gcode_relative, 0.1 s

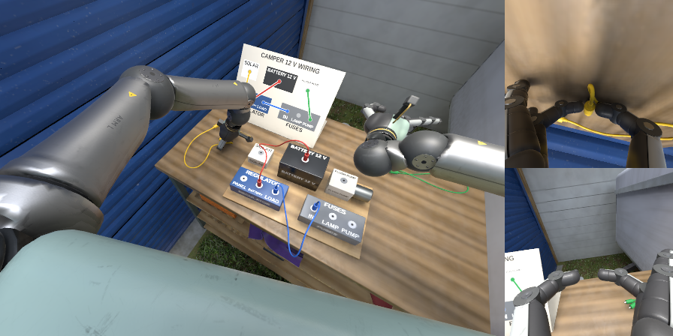R 640 -257 296, 92 -36 -17, -37 -93 -4, 24, tips 0 -21 129, 23 101 131, 0 20 130, -23 102 129. L 673 266 5, 20 39 -90, -97 20 -13, 14, tips 0 17 128, 23 -90 139, 0 -14 131, -23 -87 141. Base. Head 13 56. Camera 125 15 676, 54 12 -83, 22 -98 0

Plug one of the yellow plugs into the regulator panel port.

T1 G91 G1 X0.0 Y0.0 Z0.0 A0.0 B0.0 C0.0 S23.8
T2 G91 G1 X0.0 Y0.0 Z0.0 A0.0 B0.0 C0.0 S16.6
